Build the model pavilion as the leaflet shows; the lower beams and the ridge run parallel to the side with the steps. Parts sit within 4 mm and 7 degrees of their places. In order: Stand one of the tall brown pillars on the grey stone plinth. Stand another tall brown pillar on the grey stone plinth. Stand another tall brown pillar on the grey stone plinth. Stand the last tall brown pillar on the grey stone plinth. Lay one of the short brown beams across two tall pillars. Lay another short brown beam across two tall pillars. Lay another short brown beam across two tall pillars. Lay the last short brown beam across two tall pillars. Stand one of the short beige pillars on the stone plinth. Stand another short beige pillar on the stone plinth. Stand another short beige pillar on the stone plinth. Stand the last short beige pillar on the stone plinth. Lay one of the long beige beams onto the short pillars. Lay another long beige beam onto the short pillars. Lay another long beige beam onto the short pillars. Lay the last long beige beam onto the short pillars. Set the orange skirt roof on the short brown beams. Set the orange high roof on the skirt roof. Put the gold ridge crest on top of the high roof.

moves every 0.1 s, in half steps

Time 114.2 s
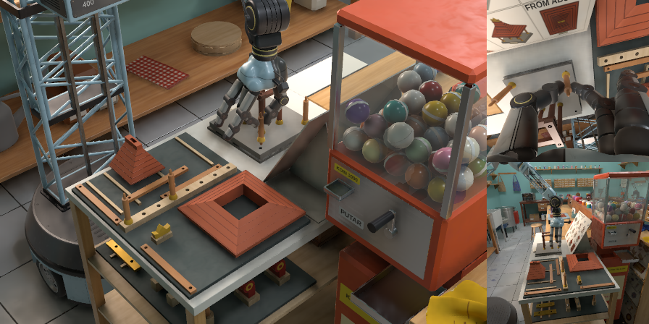C537 R513769643494600497410493458007t500483675i530602674m500513678r470599675e484620724

R498530502
R500522500
R500512498
R500504500
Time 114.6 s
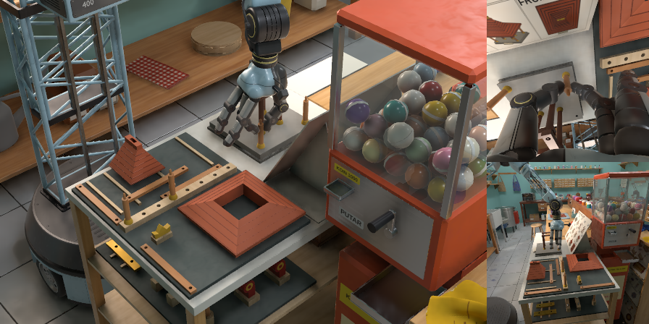C537 R513773643494600496410493458007t500483675i530602674m500513678r470598675e486623723

hold
hold
R498506500t500513494i500505497m500478490r500499500
R498512500t500505498i500502499m500492497
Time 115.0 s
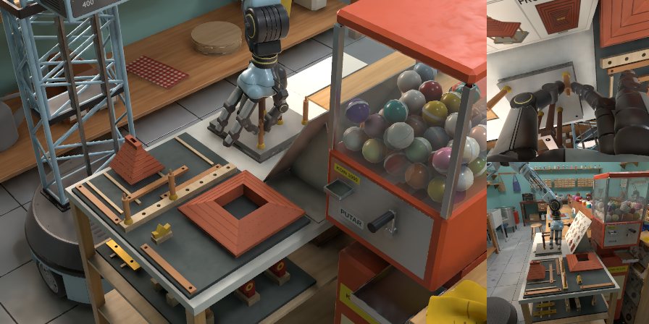C537 R513774644494600496410493458008t500482675i530603674m500514678r470598675e486623722

R500510500t500499500i500500501m500500501r500501500
Ri500499501m500501500r500501500
Rt500499500
R500502500t500499500i500498501m500500499
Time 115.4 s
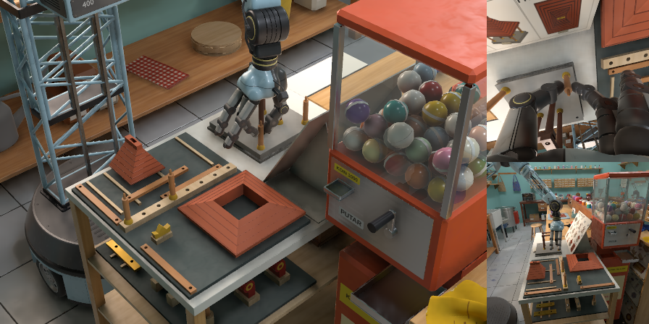C537 R513775643494600496410493458012t500481675i530602674m500516678r470599675e486624722

Rt500497500i500504498m500503499r500504497
Rt500494500i500511493m500507499r500512493
Rt500494500i500513491m500506500r500516490
Rt500497500i500510493r500516489
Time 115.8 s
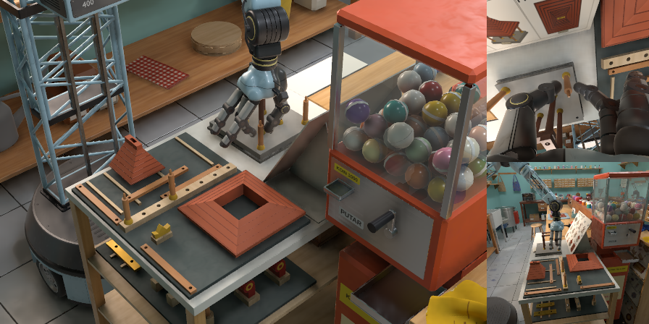C537 R513775644494600496410493458022t500476675i530611668m500521678r470611667e486624722

R500496500t500498500m500503500r500513490
R500476500t500498500i500512490m500503500r500510492
R498452498
R485424488500504500500i500509492r500504497
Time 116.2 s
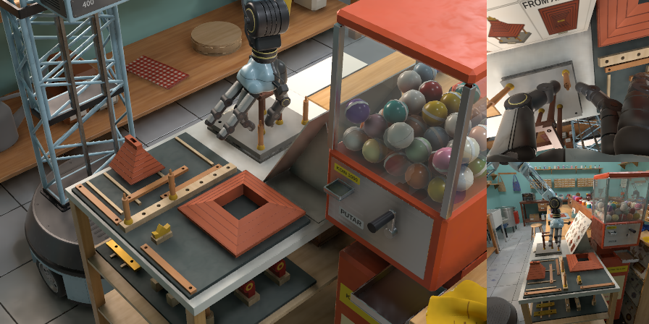C537 R513768643494600496410493458027t500474676i530619662m500524678r470623658e484621724

R467412471500510502500i500508493
R440428446502518502500i500505496
R415456425502526500500i500504496
R402484412502530500500i500501499
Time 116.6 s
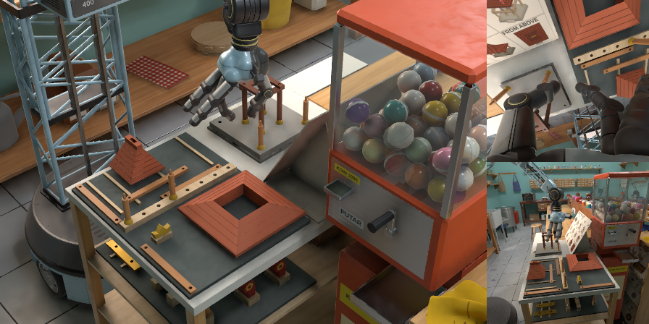C537 R499755631494600498404493472028t500473676i530624658m500524678r470625657e477614721

R398498413500530500500i500501499e481514440
R400506414500530500500e483520437
R402506412500530500500e479522432
R400508412500530500500e474526430
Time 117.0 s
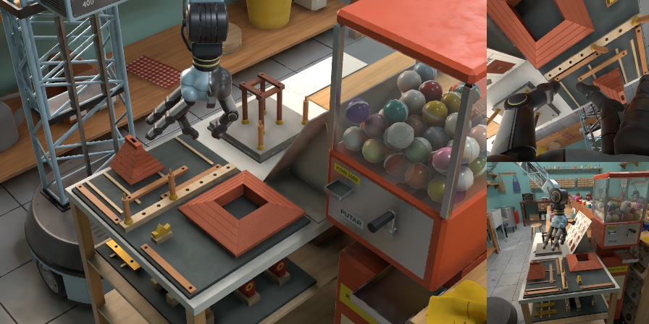C537 R478756612493600500400493494028t500473676i530625657m500524678r470625657e473618707

R404510416500528500500e475528432
R418516430500522500500e477528438
R436522445498514500500e480528448
R460528466498508500500e490524465
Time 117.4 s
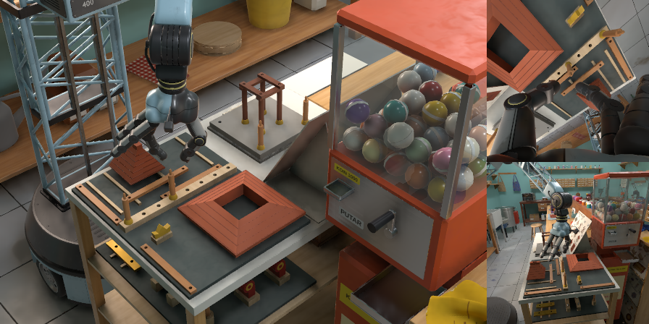C537 R461760598494600501401493508028t500473676i530625657m500525678r470625657e468624694

R482526484e498518480
R495518494e501510490
R498510498e502506496
hold
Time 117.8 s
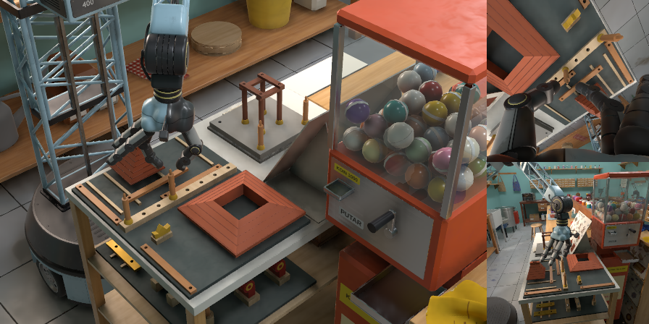C537 R460763597494600501401493509028t500473676i530625657m500525678r470625657e467627690

hold
hold
hold
hold
R500522502m500499500
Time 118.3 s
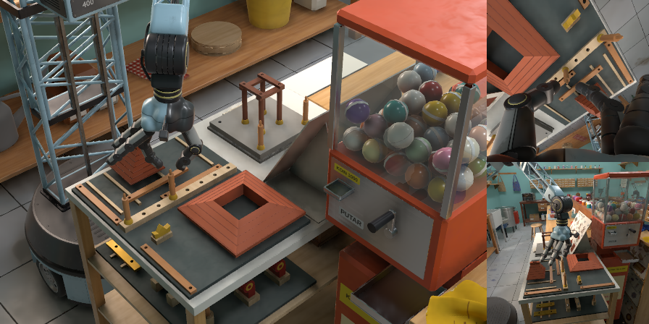C537 R460763597494600500401494509028t500473676i530625657m500525678r470625657e467626691

R502544502t500504499i500498502m500494498r500499501
R502552500t500501500i500500499m500499500r500499500
R500540500t500502499i500499501m500497499
R498522502t500506498i500497503m500491497r500497503
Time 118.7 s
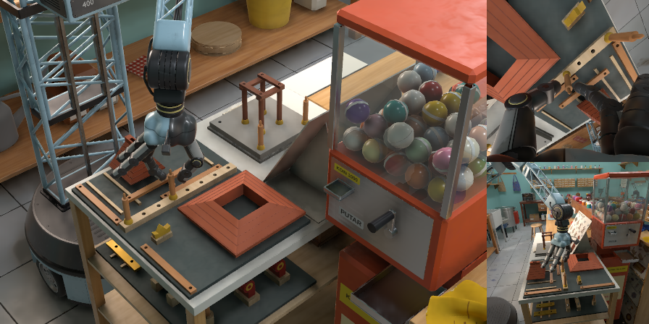C537 R460773597493600501401493509022t500475675i530622660m500521677r470620661e469632687

Rt500500501i500502498m500500501r500503497
Rt500503500i500501499m500496500r500503497
Rt500497501i500503497m500506502r500504496
Rt500500501m500501501
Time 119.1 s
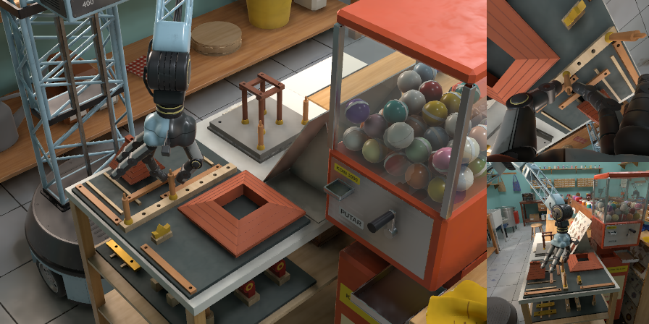C537 R460773597494600500401494509018t500477675i530623658m500518677r470623658e469632687

R500500500t500503501m500498501
R500502500
Rt500505500m500496500
Rt500505500m500495500
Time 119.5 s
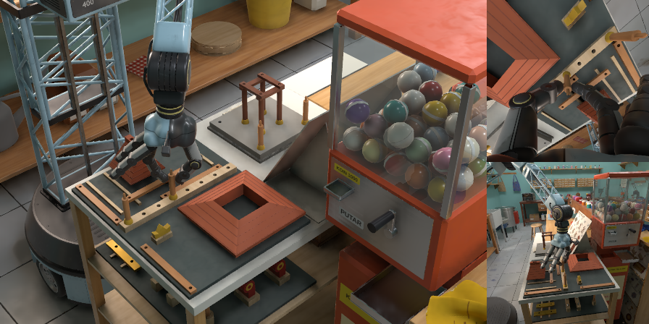C537 R460774597494600500401494509013t500480676i530625657m500517678r470625657e469632687

Rt500505500
Rt500503499m500496498
Rt500509496i500495504m500485493r500495504
R500498500t500515493i500493506m500475488r500493506
